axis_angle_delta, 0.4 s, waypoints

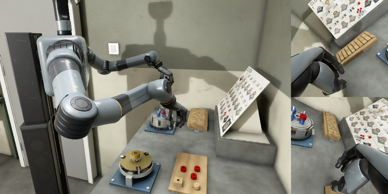R 501 -223 140, 0 0 -100, 91 42 0, 32, tips 17 22 124, 26 71 125, 6 71 124, -13 40 67. L 625 254 205, 0 1 -100, -86 51 0, 13, tips 17 -32 124, 25 -62 124, 6 -61 124, -13 -40 66. Base. Camera 194 -963 524, 22 93 -30, 97 -23 -1

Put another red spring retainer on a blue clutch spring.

right position: -1.8 -14.6 -7.3; rotation: 0.01 0.00 1.00 26.4; gripper: 3.1; thumb: 0.0 0.1 0.0; index: 0.0 -0.1 0.0; middle: 0.0 0.0 0.0; ring: 0.0 0.0 0.0
left position: 0.0 0.0 0.0; rotation: 0.79 0.55 0.29 0.1; gripper: 1.4; thumb: 0.0 0.0 0.0; index: 0.0 0.0 0.0; middle: 0.0 0.0 0.0; ring: 0.0 0.0 0.0
base: 0.0 0.0 0.0
